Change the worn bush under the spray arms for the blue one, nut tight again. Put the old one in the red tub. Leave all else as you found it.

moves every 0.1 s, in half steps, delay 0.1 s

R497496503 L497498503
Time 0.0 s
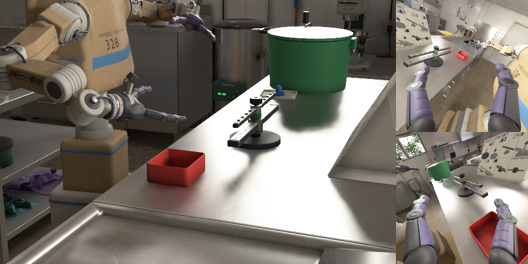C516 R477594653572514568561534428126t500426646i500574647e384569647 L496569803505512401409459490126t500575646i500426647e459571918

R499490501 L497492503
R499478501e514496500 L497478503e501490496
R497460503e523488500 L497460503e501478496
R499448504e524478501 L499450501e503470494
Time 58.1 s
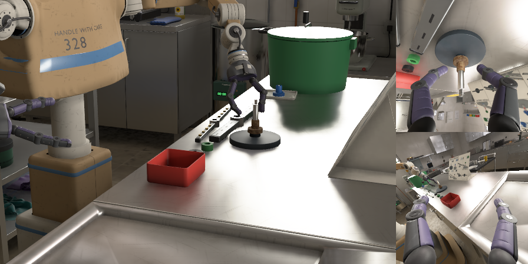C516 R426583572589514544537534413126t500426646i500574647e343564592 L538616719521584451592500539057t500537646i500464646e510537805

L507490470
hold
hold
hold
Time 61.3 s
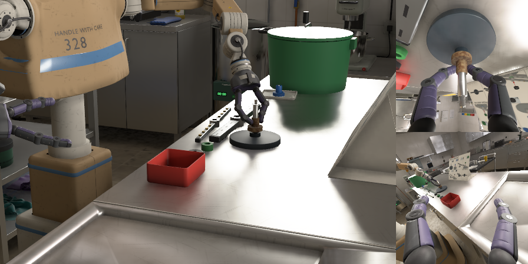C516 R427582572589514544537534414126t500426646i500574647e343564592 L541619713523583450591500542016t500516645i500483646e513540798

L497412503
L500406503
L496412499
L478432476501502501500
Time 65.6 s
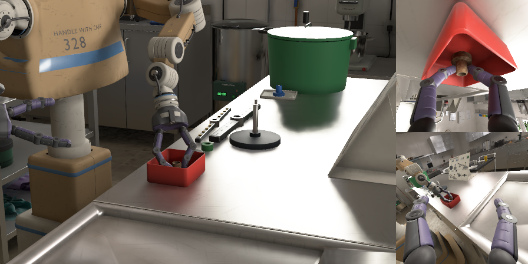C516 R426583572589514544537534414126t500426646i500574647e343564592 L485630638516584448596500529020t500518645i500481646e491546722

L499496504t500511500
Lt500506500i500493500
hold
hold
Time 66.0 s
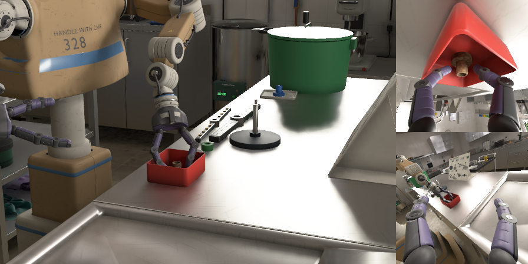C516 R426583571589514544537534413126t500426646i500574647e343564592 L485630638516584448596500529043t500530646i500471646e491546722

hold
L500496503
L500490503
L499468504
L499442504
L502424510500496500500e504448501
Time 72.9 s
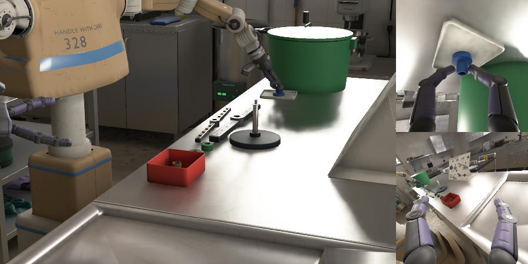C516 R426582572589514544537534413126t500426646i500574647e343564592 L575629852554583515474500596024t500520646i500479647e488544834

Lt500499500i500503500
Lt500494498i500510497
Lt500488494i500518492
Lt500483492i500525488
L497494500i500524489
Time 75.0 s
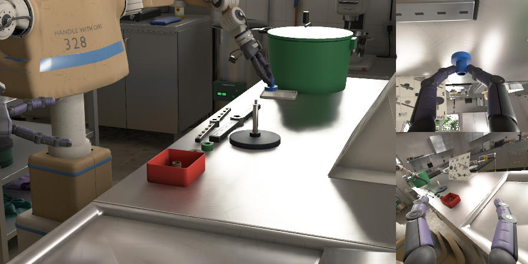C516 R427582572589514544537534413126t500426646i500574647e343564592 L558608785552583477541499591017t500516646i500482646e484541837

L475476394499530501500t500493497i500511496
L473476396499530501500t500493497
L475474397497530500500
L473474396499532499500e547478454
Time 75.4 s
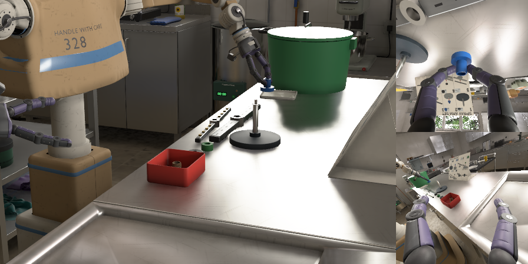C516 R427582572589514544537534413126t500426646i500574647e343564592 L553604766546583468557500582018t500517646i500482647e490539832

L473476396500532500500e547474448
L475474397500530500500
L475474397500530500500
L473472396499530501500
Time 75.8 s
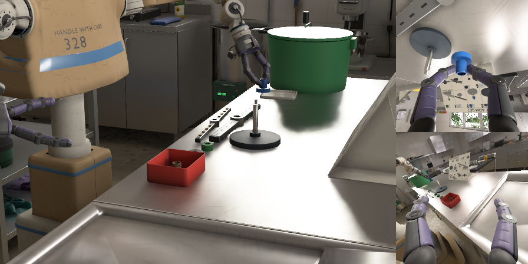C516 R426583572589514544537534414126t500426646i500574647e343564592 L547598741537583458575499566018t500517646i500482647e502534818

L473476396499530501500
L475480400500530500500
L481494420499528499500
L485508441497526500500e518496459
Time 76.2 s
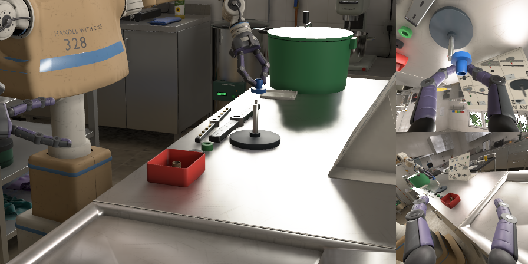C516 R426582572589514544537534413126t500426646i500574647e343564592 L542595722528583452586499550018t500517646i500482647e508531807

L490510470497516500500t500491497i500513496e510500476
L496502493
Lt500492497i500511496
Li500512496
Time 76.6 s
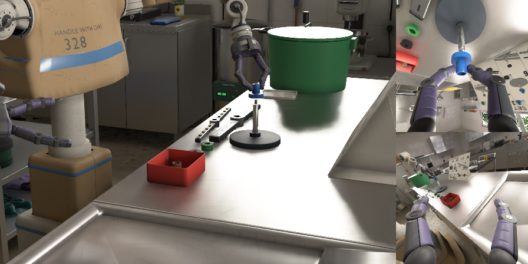C516 R426582572589514544537534413126t500426646i500574647e343564592 L540596713522583449592500540018t500516646i500482647e511530802

hold
L500498503
L500498506
L502498507
hold
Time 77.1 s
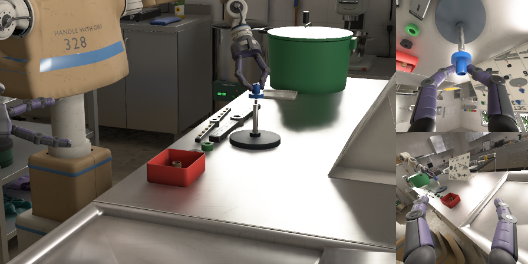C516 R426582572589514544537534413126t500426646i500574647e343564592 L540596713523583448592500540018t500516646i500482647e511531802

hold
hold
L497514503
L497532503
L499542504
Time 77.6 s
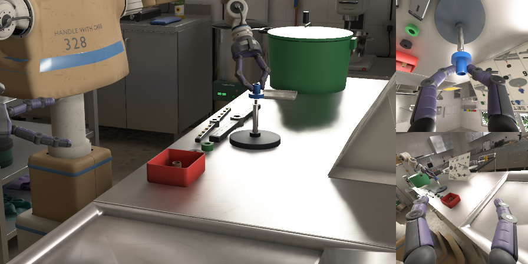C516 R426582572589514544537534414126t500426646i500574647e343564592 L540597713523583448592500540018t500516646i500482647e511531802

L500546503
L499556504
L499562504
L499568504t500492497i500513495
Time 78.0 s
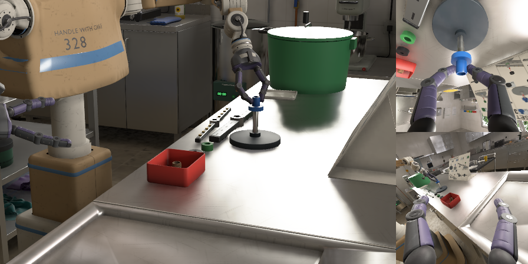C516 R426582572589514544537534413126t500426646i500574647e343564592 L540609713522583449592500540018t500516646i500482647e512538801

L500566503t500490496i500516494
L500552503t500488496i500518493
L499536504t500487495i500520492
L497516503t500489496i500518493
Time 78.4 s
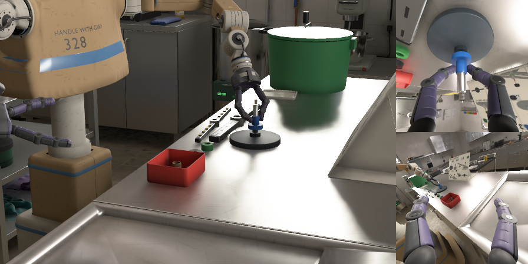C516 R426582572589514544537534413126t500426646i500574647e343564592 L541621713522583449592500540017t500516646i500482647e512543800

Lt500493498i500512496
Lt500492497i500513495
Lt500490496i500515494
L500500503t500492497i500513496
Lt500497499i500504499
Lt500501500i500499500
L500498503t500503500i500497500
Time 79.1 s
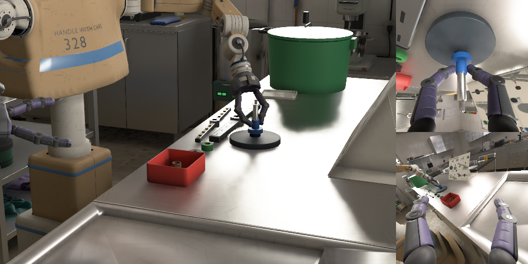C516 R426582572589514544537534413126t500426646i500574647e343564592 L541623713523583448592500540019t500517646i500481647e512544800

L499492501t500505500i500495500
L499474501t500518500i500483500e501482499
L497456509500502500500t500522500i500479500e499472507
L492458531503510500500i500484500
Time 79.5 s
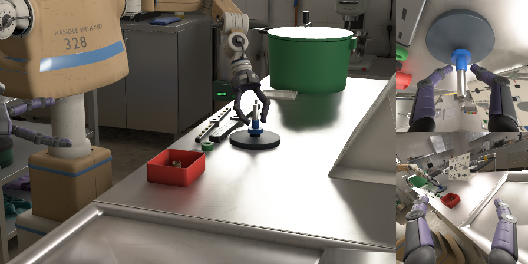C516 R427582572589514544537534414126t500426646i500574647e343564592 L541620713523583448592500540043t500530647i500470647e512543800

L485474561504516501500
L480496581504520501500
L477512595504520501500
L476524599504520501500
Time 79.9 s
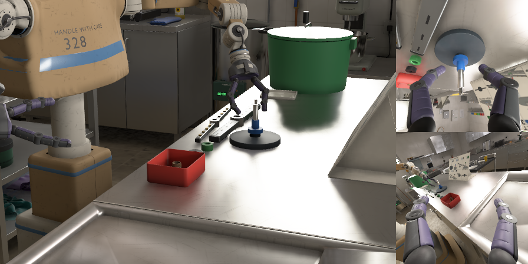C516 R426582572589514544537534414126t500426646i500574647e343564592 L538616726517584448596499529066t500541646i500459647e508540810

L476526602504520501500
L477524598503518503500
L477522595503518503500
L480518581504516501500
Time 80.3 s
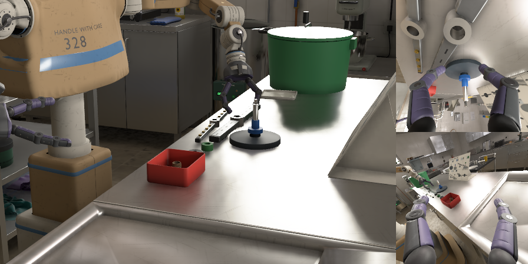C516 R426582572589514544537534413126t500426646i500574647e343564592 L532622748508586449599499515066t500542646i500459647e496542826

L482514564504512501500
L491508535
L497502514
hold
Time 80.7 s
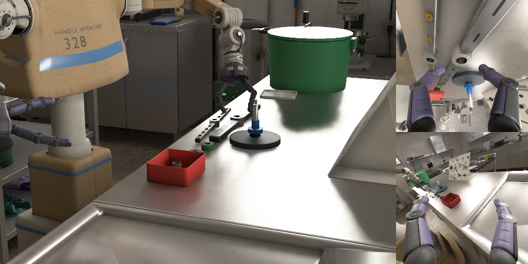C516 R426582572589514544537534413126t500426646i500574647e343564592 L530625757505586450600500510066t500542646i500459647e492542830

hold
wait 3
L497498500
hold
L499498501500502500500
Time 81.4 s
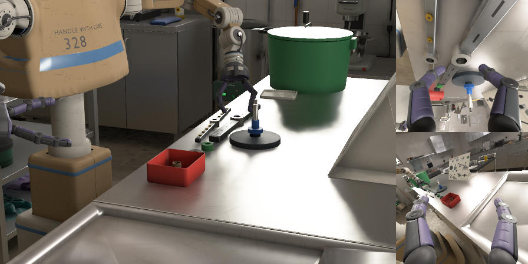C516 R426582572589514544537534413126t500426646i500574647e343564592 L530624757505587450600500510066t500542646i500459647e493542830

hold
hold
L499516501t500495500i500505500
L499532501
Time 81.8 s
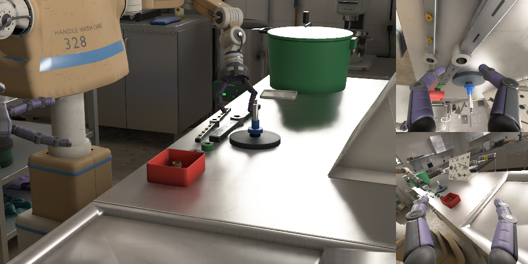C516 R426582572589514544537534413126t500426646i500574647e343564592 L530625756505587450600500509066t500541646i500459647e493542829

L497538503t500495500i500505500
L497530503t500495500i500505500
L497518503t500495500i500505500
Lt500495500i500506500
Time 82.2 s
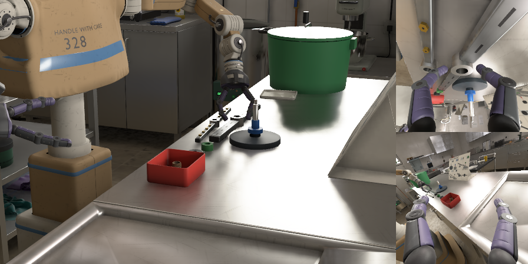C516 R427582572589514544537534413126t500426646i500574647e343564592 L530632756504587450600500509053t500534646i500465647e494544828

Lt500495500i500506500
Lt500495500i500506500
Lt500495500i500506500
Lt500499499i500502499
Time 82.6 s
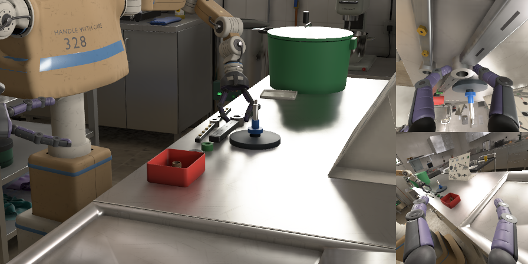C516 R426582572589514544537534413126t500426646i500574647e343564592 L530632757504587450600500509042t500530646i500471647e494544828

L499498501t500489497i500517495
Lt500478492i500532487
L499494501t500470487i500542479
L499474501
L500448497t500471488i500542479
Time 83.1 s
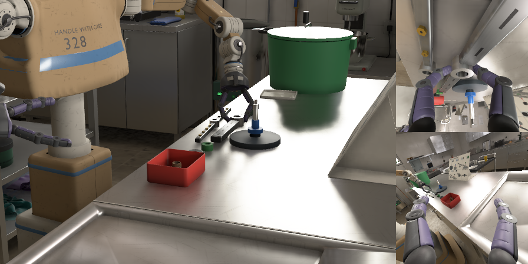C516 R427582572589514544537534413126t500426646i500574647e343564592 L530632757504587450600500509037t500527645i500473646e494544828

L503426483500498500500
L507412467500496500500
L512414448
L515422430500498500500e538470458
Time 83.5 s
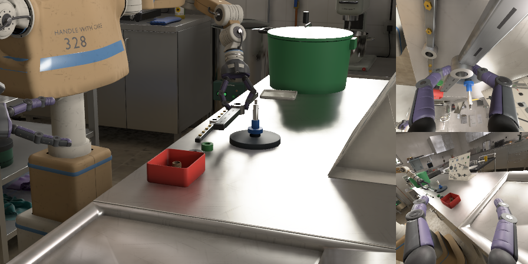C516 R426582572589514544537534413126t500426646i500574647e343564592 L531620753506587450599500511036t500526645i500473646e494541829

L519432421
L519436418
L519440415500498500500
L519444415
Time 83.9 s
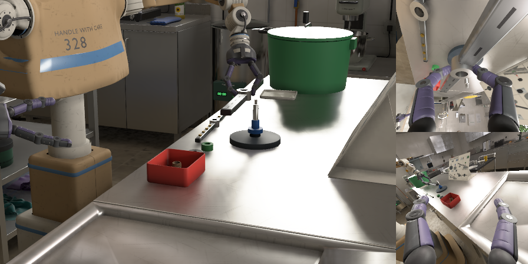C516 R427582572589514544537534413126t500426646i500574647e343564592 L535604736506587451599500512036t500526645i500473646e504534815

L520450413499498499500
L519460415
L516486432499498499500
L511508455
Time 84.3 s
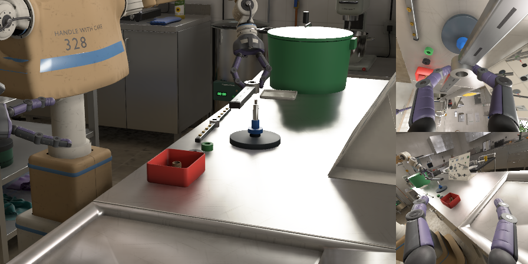C516 R427582572589514544537534413126t500426646i500574647e343564592 L539597720507587451599500513036t500526645i500473646e510530803

L504514479499498501500
hold
L500496503499498499500
L499496504
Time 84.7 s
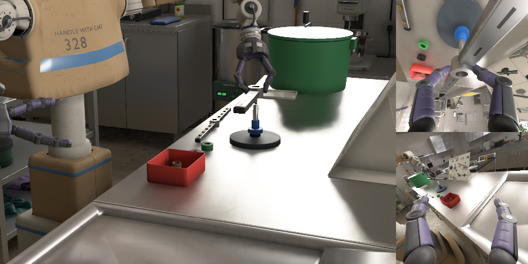C516 R427582572589514544537534413126t500426646i500574647e343564592 L540599713506587451599500514036t500526645i500473646e512531797

hold
L499500504
L500512503500504500500
L501528504500508500500
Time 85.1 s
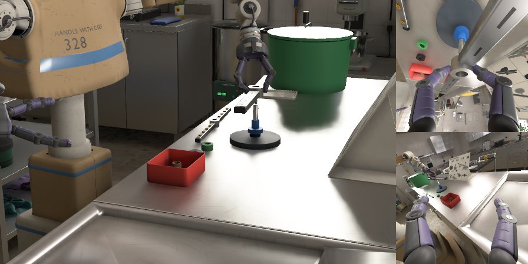C516 R426582572589514544537534414126t500426646i500574647e343564592 L540599713508587450599500514036t500526645i500473646e512531797

L501540504500510500500
L500542503500508500500
L499548504e504520490
Re500496497 L499554504e503522491
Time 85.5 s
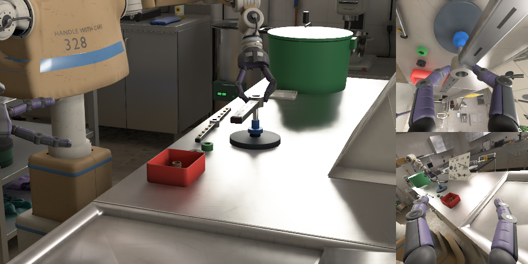C516 R426582572589514544537534413126t500426646i500574647e343564592 L541607713504587450600500509036t500526645i500473646e513535796

L499554504499500499500e503526494
L497548503e504528493
L499538504e504522493
L500526503e501514493
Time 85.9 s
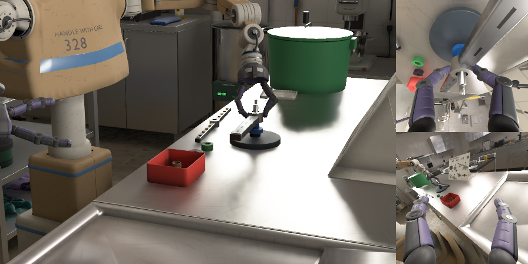C516 R426583572589514544537534413126t500426646i500574647e343564592 L541618713504587451600500508036t500526645i500473646e514540795

L499516504
hold
hold
hold
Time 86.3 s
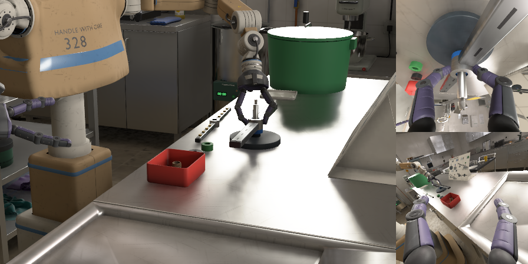C516 R426582572589514544537534413126t500426646i500574647e343563592 L541622713504587450600500508036t500526645i500473646e514542794

Lt500479492i500533486
Lt500493498i500512497
Lt500501500i500499500
L497492503t500503500i500497500
L499474504t500504500i500495500
L500452503t500508500i500491500
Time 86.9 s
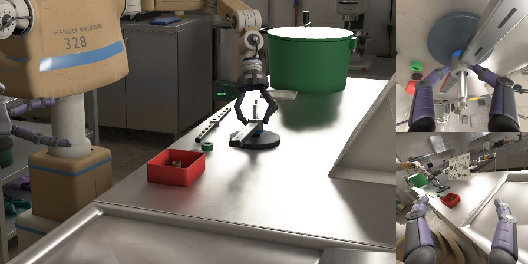C516 R427583572589514544537534414126t500426646i500574647e343563592 L541620713504587450600499508044t500531645i500470646e514541795

L499430501i500493500
L494414500t500504501i500496500
L479408493499500501500
L460422486
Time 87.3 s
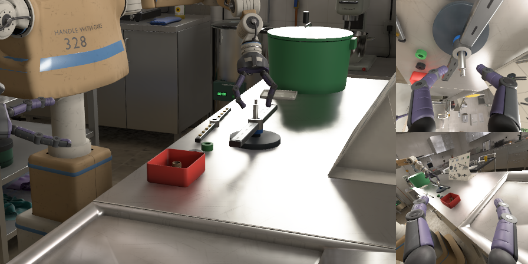C516 R426582572589514544537534414126t500426646i500574647e343563592 L540607713505586450600499508057t500537646i500464646e513536796

L435458475
L415494464e504492482
L406522462e508504474
L408532463e511512469
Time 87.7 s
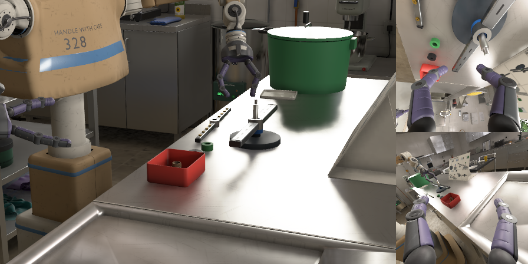C516 R426583572589514544537534414126t500426646i500574647e343564592 L526601707505586450600499509056t500537646i500464646e513531796

L412544464499500501500e512522462
L418554467e512532453
L435570475497500500500e511542457
L453580482e505554466
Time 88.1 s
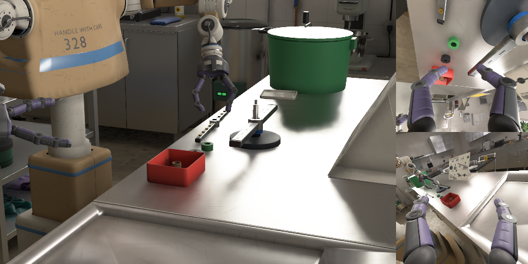C516 R426582572589514544537534414126t500426646i500574647e343564592 L509611699504586450600500509056t500537646i500464646e515535788

L477578495e501552479
L490564502e500544492
L500536506e497528497
hold
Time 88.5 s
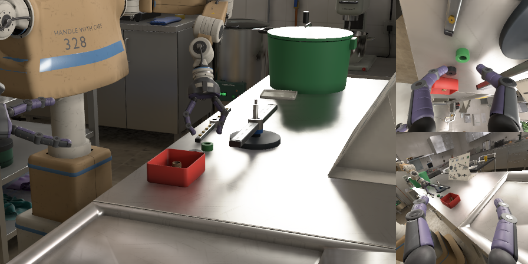C516 R426583572589514544537534413126t500426646i500574647e343564592 L504626697505586449600500509056t500537646i500464646e515546783

hold
hold
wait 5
L501516499t500495500i500505500
L501534493
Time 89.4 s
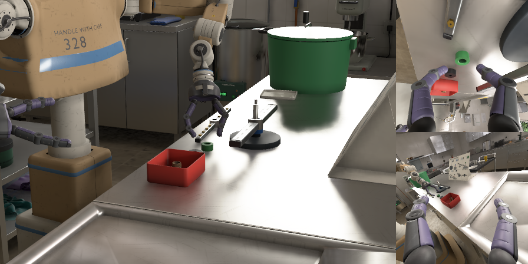C516 R426582572589514544537534413126t500426646i500574647e343564592 L505627697505586449600500509055t500536646i500464647e515547783

L503538491t500495500i500505500
L501530493t500495500i500505500
L500518497t500494500i500505500
Lt500494500i500505500
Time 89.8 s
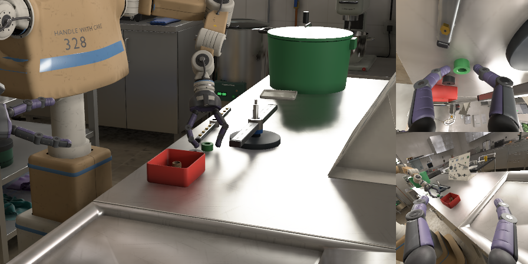C516 R426582572589514544537534413126t500426646i500574647e343564592 L505634695505586449600500509043t500530646i500470647e515551781

Lt500494500i500505500
L497498503500498500500t500494500i500505500
Lt500494500i500505500
Lt500498500i500501500
